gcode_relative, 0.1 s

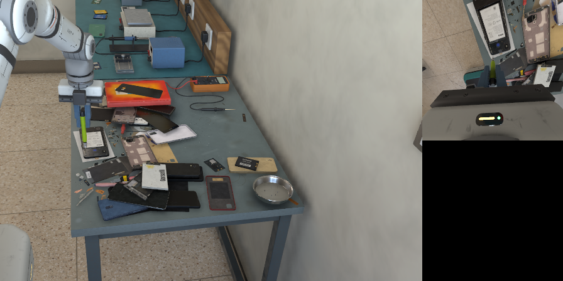R 284 581 124, 0 -2 -100, 99 -15 0, 13. Camera 306 -590 837, 24 80 -55, 97 -23 8

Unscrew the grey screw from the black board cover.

G91 G1 X0.1 Y2.7 Z-1.3 A0.0 B0.0 C0.0 S0.2
